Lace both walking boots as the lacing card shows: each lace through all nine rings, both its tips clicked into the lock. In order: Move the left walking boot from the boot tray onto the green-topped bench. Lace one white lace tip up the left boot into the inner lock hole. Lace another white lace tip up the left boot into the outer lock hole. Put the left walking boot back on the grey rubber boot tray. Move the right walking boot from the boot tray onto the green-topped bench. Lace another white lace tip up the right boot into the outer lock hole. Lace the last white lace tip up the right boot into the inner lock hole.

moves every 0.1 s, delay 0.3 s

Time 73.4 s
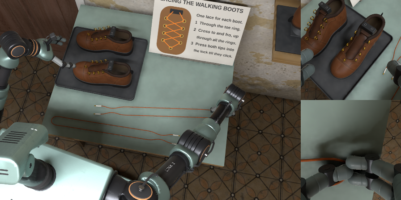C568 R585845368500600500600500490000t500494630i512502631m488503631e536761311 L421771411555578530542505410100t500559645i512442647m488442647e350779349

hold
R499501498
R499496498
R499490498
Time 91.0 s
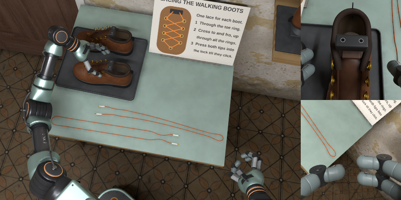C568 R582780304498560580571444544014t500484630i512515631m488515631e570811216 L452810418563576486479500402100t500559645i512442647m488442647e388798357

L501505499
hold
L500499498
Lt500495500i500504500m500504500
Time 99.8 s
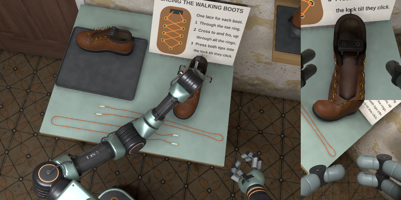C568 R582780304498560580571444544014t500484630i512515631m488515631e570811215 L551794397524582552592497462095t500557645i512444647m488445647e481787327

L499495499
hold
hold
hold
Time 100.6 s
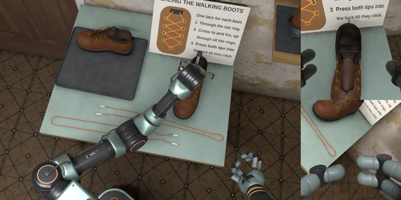C568 R582780304498560580571445544014t500484630i512515631m488515631e570811215 L550783395525582552592496461095t500557645i512444647m488445647e483782327

R498499500502475467500 L485498490497539489500i500512500m500512500
R499499500503474465500 L482493485501541488500t500498500i500512500m500512500
R499499499503473464500 L478488478505542487500t500496500i500512500m500512500
R499499498503474465500 L476485474508541487500t500490500i500511500m500511500
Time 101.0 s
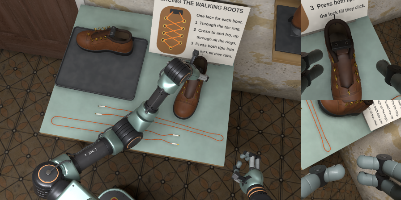C568 R582780304497560580538427556014t500484630i512515631m488515631e570811216 L548784393549581532571485431069t500543645i512457647m488457647e474791335

R499499499503474465500 L473485471511539487500t500488500i500505500m500505500
R499499499503474464500 L473486470512536488500t500488500i500504500m500505500
R499499500503474464500 L478488475509527491500t500498499i500504499m500504499
R500499499502474465500 L485491483506518494500t500498500i500502500m500502500
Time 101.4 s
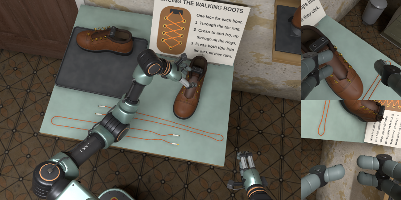C568 R582780304497560580475422557014t500484630i512515631m488515631e570811215 L539779384573569502517484403049t500537645i512471647m488471647e460800344

R500500499502473464500 L491496490503510497500t500498500i500502500m500502500
R499499499503473464500 L496498496501504499500t500493499i500503499m500504499
R499499499503473464500 Lt500499500i500501500m500501500
R499499499503474465500 Lt500500501i500499500m500499500
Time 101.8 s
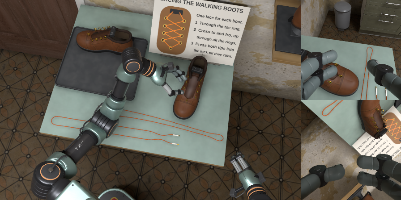C568 R582780304498560580422449536014t500484630i512515631m488515631e570811215 L531775375578560484482497402039t500530645i512474647m488474647e454803348

R499499499502476468500 Lt500501501
R499499499502480473500
R500499500502486481500
R499499500501492489500
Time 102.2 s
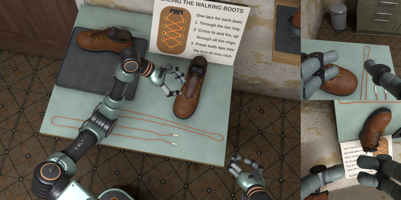C568 R582780304498560580401489505014t500484630i512515631m488515631e570811215 L531775374578560482480497402035t500527645i512475646m488476646e453803348

R499499499
hold
hold
hold
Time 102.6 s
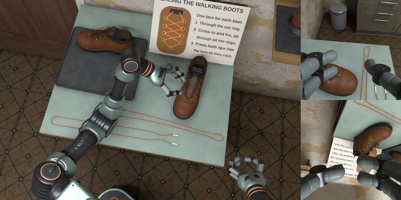C568 R582781304498560580403519484014t500484630i512515631m488515631e570811215 L531775374578560482480497402036t500527646i512474646m488474646e453803348

hold
L500500499
hold
hold
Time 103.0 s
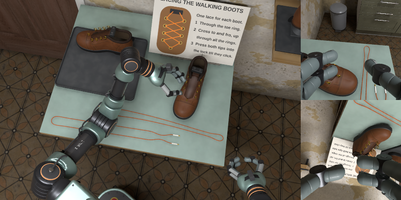C568 R582780304498560580403519483014t500484630i512515631m488515631e570811215 L531775374578560482480497402036t500527646i512474646m488474646e453803348

hold
B500500502
B498500510
B496499522
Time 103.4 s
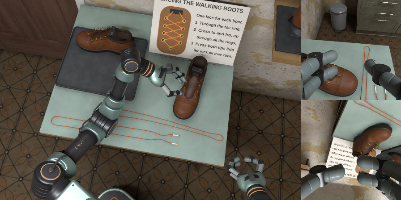C568 R582781304498560580403519483014t500484630i512515631m488515631e570811215 L531775374578560482480497402036t500527646i512474646m488474646e454803348

B494499534
B492499545
B490499554
B489499563
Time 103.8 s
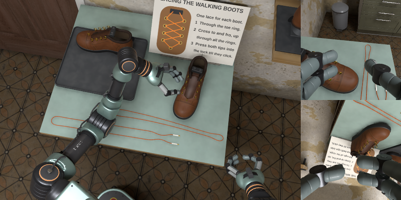C568 R579781308495560580404519479014t500484630i512515631m488515631e570811221 L525775376579560485484497401036t500527646i512474646m488474646e447803347

B488498569
B487498577
B486497581
L499498499 B486498580
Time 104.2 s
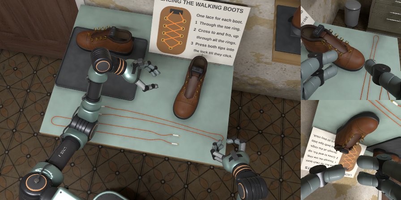C568 R563780325482560578409519464014t500484630i512515631m488515631e568811238 L499775384580560498500497400036t500527646i512474646m488474646e425803341

B486498583
B487498581
B487498578
B487498572
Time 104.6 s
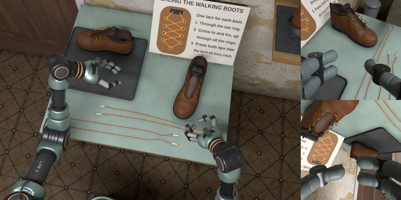C568 R536781344464560572419519444014t500484630i512515631m488515631e561811262 L460775387578560517523497403036t500527646i512474646m488474646e398803328

B488498567
B490498558
B492499549
B494499538
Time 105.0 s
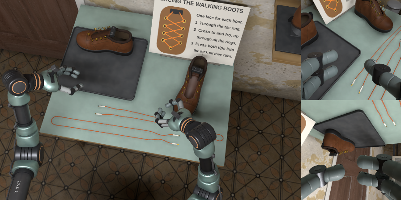C568 R507781356450560562434519428014t500484630i512515631m488515631e550811281 L424775381573560534544497410036t500527646i512474646m488474646e377803311

B496500526
B497500515
hold
hold
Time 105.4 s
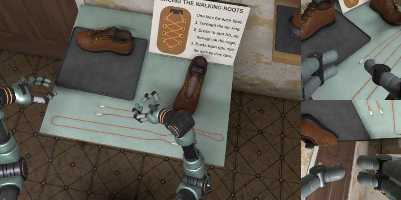C568 R489780361442560555444519420014t500484630i512515631m488515631e543811290 L403775374568560543556497417036t500527646i512474646m488474646e367803300

hold
hold
hold
hold
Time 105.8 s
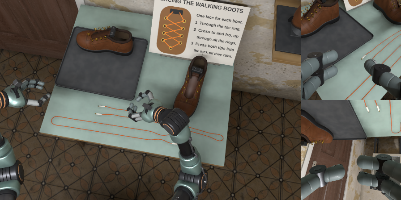C568 R487780361441560554445519419014t500484630i512515631m488515631e542811291 L401775373567560544557497418036t500527646i512474646m488474646e366803299

R500501499 L500501499
R500507499e498509501 L500507499e500508500
R500515499e498517501 L500516499e500516501
R500522499e499523500 L499522499e500522500
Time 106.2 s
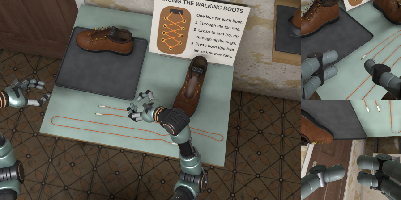C568 R487781361441560554445519419014t500484630i512515631m488515631e542812290 L401775373567560544557497418036t500527646i512474646m488474646e366803299

R500525499e499525498 L499525499e500524499
R500524498e499525498 L500524498e500524499
R500520498e498522501 L500520498e501521501
R500512499e496516505 L500512499e500514503
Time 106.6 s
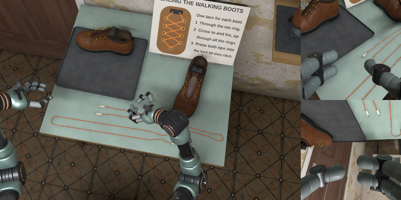C568 R487787361441560554445519419014t500484630i512515631m488515631e542817290 L401781373567560544557497418036t500527646i512474646m488474646e366809299

hold
hold
hold
hold
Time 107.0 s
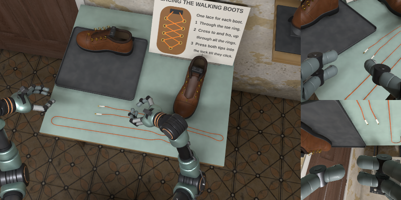C568 R487796361441560554445519419014t500484630i512515631m488515631e542826291 L401790373567560544557497418036t500527646i512474646m488474646e366818299

hold
R500500507499502501500
R501501517497505502500
R503503531494508503500
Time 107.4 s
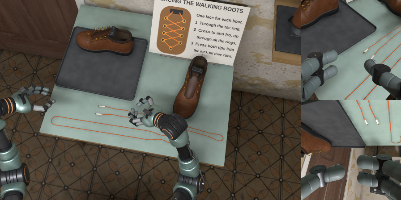C568 R487795361441560554445519419014t500484630i512515631m488515631e542826290 L401790373567560544557497418036t500527646i512474646m488474646e366817299

R504506543491511504500
R500509550488513505500
R495513550487513504500
R486518546485512501500
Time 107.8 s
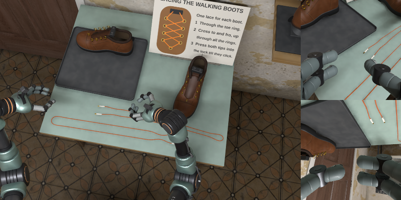C568 R489797370443561555438512422014t500484630i512515631m488515631e533826297 L401790373567560544557497418036t500527646i512474646m488474646e366817299

R478523542482511499500
R468527532481508496500
R461528523481506493500
R455527511482503490500
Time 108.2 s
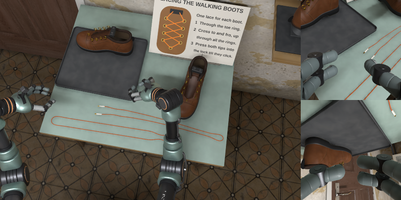C568 R486803391448569550426493433014t500484630i512515631m488515631e516819308 L401790373567560544557497418036t500527646i512474646m488474646e366818299

R452525500483500487500
R451523490483498484500
R452521482484497482500
R453518473486495479500
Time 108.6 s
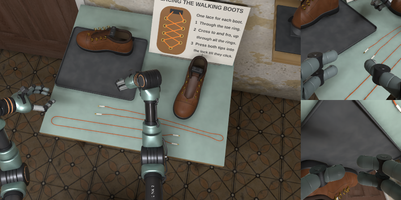C568 R470816400458585532421483442014t500484630i512515631m488515631e496807314 L401790373567560544557497418036t500527646i512474646m488474646e366818299

R457515468488493478500
R465511469491493480500
R476507475493495484500
R487504484496497490500
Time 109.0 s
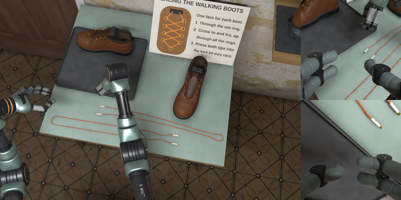C568 R453824394477597511420488441014t500484630i512515631m488515631e482797315 L401790373567560544557497418036t500527646i512474646m488474646e366818299

R495501492
R500500497499500499500
hold
hold
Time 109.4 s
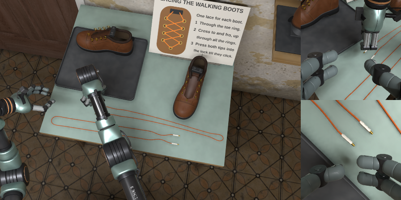C568 R441828384501600498424499436014t500484630i512515631m488515631e470787313 L400790373567560544557497418036t500527646i512474646m488474646e366818299

hold
hold
hold
R502499497
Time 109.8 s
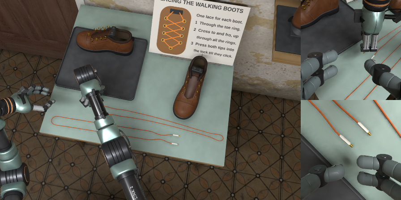C568 R441828384501600497423499436014t500484630i512515631m488515631e470784313 L401790373567560544557497418036t500527646i512474646m488474646e366818299

R503499496
hold
hold
R501499498
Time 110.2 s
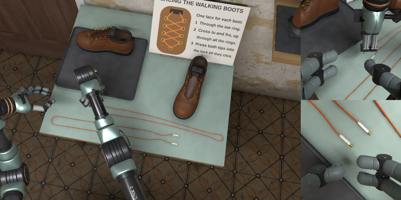C568 R441828384501600497423499436014t500484630i512515631m488515631e470785313 L401790373567560544557497418036t500527646i512474646m488474646e366818299

hold
R502502498501500500500
R503508497
R504517496501500501500
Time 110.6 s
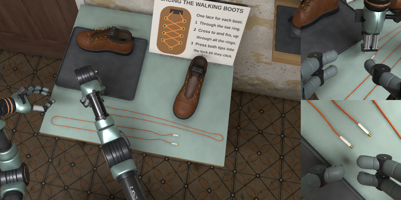C568 R442828383501600497423499436014t500484630i512515631m488515631e470787313 L401790373567560544557497418036t500527646i512474646m488474646e366818299

R505524495502500501500
R505526495502500501500
R504520496
R503511497501500500500
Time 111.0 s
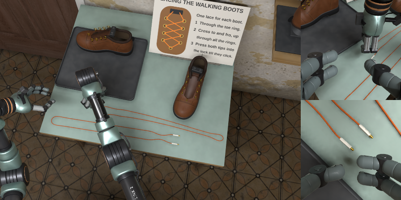C568 R442832383501600498423499436014t500484630i512515631m488515631e470793312 L401790373567560544557497418036t500527646i512474646m488474646e366818299

R502505498
hold
hold
hold
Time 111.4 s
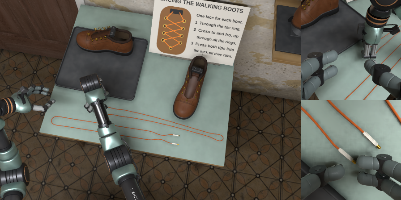C568 R444841382500600500423500436014t500484630i512515631m488515631e469804309 L401790373567560544557497418036t500527646i512474646m488474646e366818299

hold
hold
R500498500
hold
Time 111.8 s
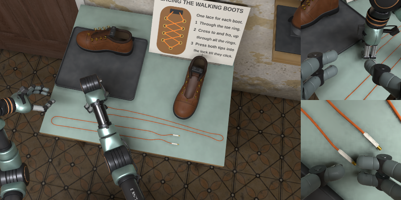C568 R444841382500600500423500436014t500484630i512515631m488515631e469804309 L401790373567560544557497418036t500527646i512474646m488474646e366818299

hold
hold
R501503498
R501506498500499500500
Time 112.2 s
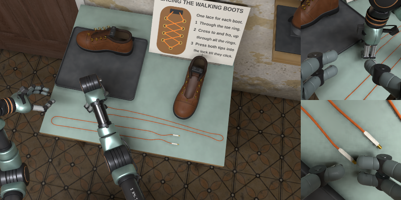C568 R443841382500600500423500436014t500484630i512515631m488515631e470803309 L401790373567560544557497418036t500527646i512474646m488474646e366818299

R501509498
R501509499500499501500
R501507499
R501503499
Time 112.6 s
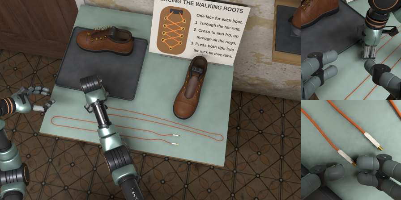C568 R443843382500600500424500435014t500484630i512515631m488515631e470804309 L401790373567560544557497418036t500527646i512474646m488474646e366818299

hold
Rt500505500i500495500m500495500
hold
Ri500495500m500495500
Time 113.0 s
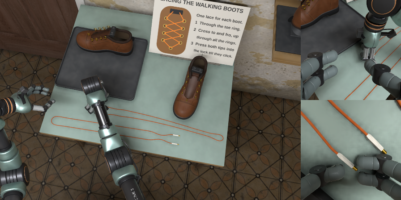C568 R444845382499600500424500435014t500484629i512515630m488515631e470805309 L401790373567560544557497418036t500527646i512474646m488474646e366818299

Rt500503500i500495500m500495500
Rt500503500i500495500m500495500
Rt500503500i500495500m500495500
Rt500503500
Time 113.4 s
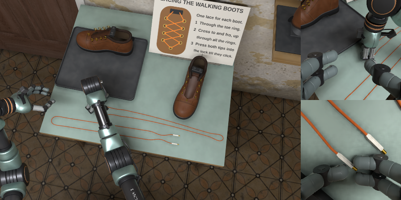C568 R443845382499600500424500435004t500489629i512510630m488510630e470805309 L401790373567560544557497418036t500527646i512474646m488474646e366818299

Rt500499500i500501500m500500501
Rt500501499i500499499m500500499
Rt500502498i500498498m500499498
R501498498t500502499i500498499m500499499
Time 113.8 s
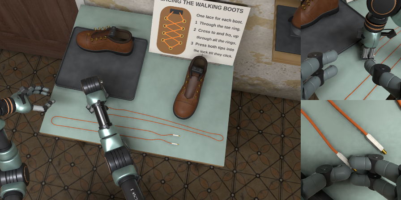C568 R443845382499600500424500435000t500491629i512506630m488505630e470805309 L401790373567560544557497418036t500527646i512474646m488474646e366818299

R501495498t500502499
R501492498t500502499i500497499m500498500
R500491499t500503499
R500493499
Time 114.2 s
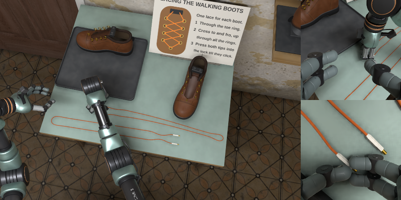C568 R444845382499600500424499435000t500492628i512506630m488504629e470805309 L401790373567560544557497418036t500527646i512474646m488474646e366818299

Ri500496499
Rm500499499
Rt500502499m500499500
hold
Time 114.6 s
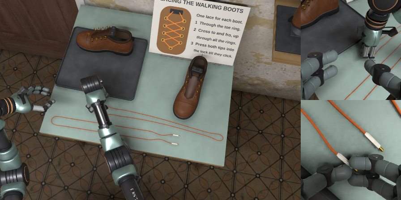C568 R443842382499600500424499435000t500493629i512506630m488503629e470804309 L401790373567560544557497418036t500527646i512474646m488474646e366818299

R501495498
R501487498
R500477499501503500500
R499470499500508502500
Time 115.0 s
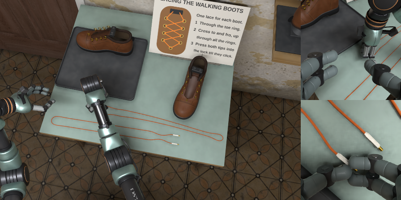C568 R443842382499600500424499435000t500492629i512505631m488503630e470804309 L401790373567560544557497418036t500527646i512474646m488474646e366818299

R498471499500516504500
R496479500499526507500
R494488500499534509500
R493493500499538510500
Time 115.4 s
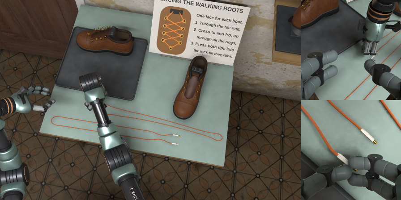C568 R443835382498600500421499438000t500492629i512505631m488503630e470800310 L401790373567560544557497418036t500527646i512474646m488474646e366818299

R492495499499540510500
R492495499498540510500
R493494498496540511500
R494493498494539512500
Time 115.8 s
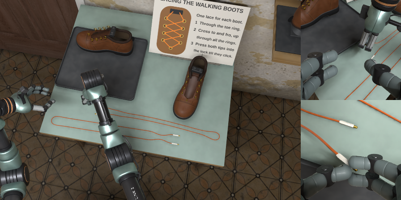C568 R440828383488599503403488479000t500492629i512505631m488503630e471800311 L401790373567560544557497418036t500527646i512474646m488474646e366818299

R495493498493538513500 L501499499501501501500
R495492497492539513500 L502499499503502502500
R495492496491539514500 L504499499508505506500
R494491496490538514500 L507499499514510511500
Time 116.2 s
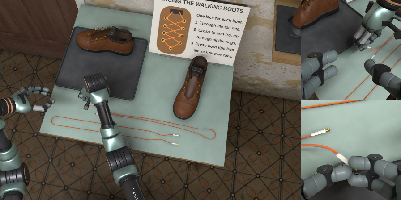C568 R436826383474596510413472541000t500492629i512505631m488503630e471807309 L401790373567560544557497418036t500527646i512474646m488474646e366818299

R495491496488537514500 L509498499520514515500
R496491495486537515500 L510498499524517519500
R497491494486536515500 L511498499525518521500
R497490493485536516500 L511498499526520522500
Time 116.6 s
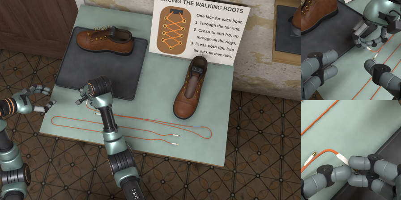C568 R433823382462591516455467583000t500492629i512505631m488503630e472812307 L402790373565560546547515413036t500527646i512474646m488474646e369819299

R497489493484535516500 L511497498525519522500
R498489492482534517500 L509497498525518521500
R498488491481533517500 L508497498521515518500
R499489491480533518500 L506498498515511514500
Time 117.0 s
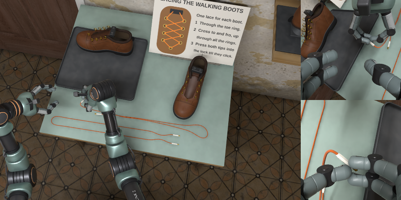C568 R431819380452585521509481598000t500492629i512505631m488503630e473817305 L406789373562559552514556419036t500527646i512474646m488474646e375821298

R499489491481530517500 L504498498509507509500
R500490491481528516500
R500491493485522512500
R500494495490516509500
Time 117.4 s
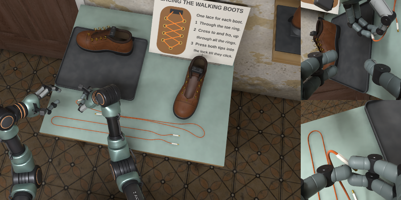C568 R430814377441577526554513583000t500492629i512505631m488503630e474822302 L409789372559558556485576437036t500527646i512474646m488474646e378822298

R500496496494509505500
hold
hold
hold
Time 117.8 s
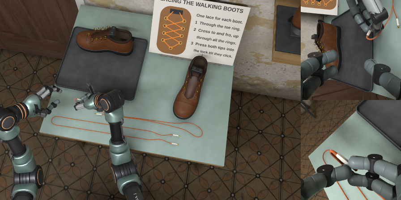C568 R430811375437571530570537560000t500492629i512505631m488503630e474825301 L409789372559558556483577439036t500527646i512474646m488474646e378822298

R500499499
hold
R500496499 L500496499
R500490499e501491500 L500490499e500491500
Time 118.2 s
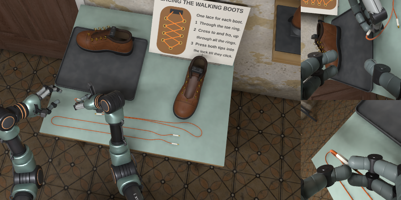C568 R430811375437571530571539559000t500492629i512505631m488503630e474825301 L409789372559558556483577439036t500527646i512474646m488474646e378822298

R500484499e501485500 L501484499e500485499
R501484499e501484499 L501483499e501484499
R501491499e501491500 L501491499e500491499
hold
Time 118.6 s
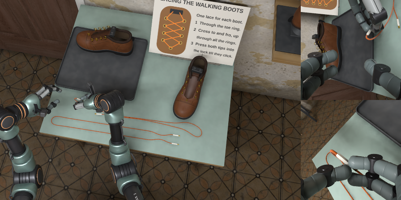C568 R429809375437571530571538559000t500492629i512505631m488503630e473821301 L409786372559558556483577439036t500527646i512474646m488474646e378819298

hold
Rt500502499i500496497
hold
hold
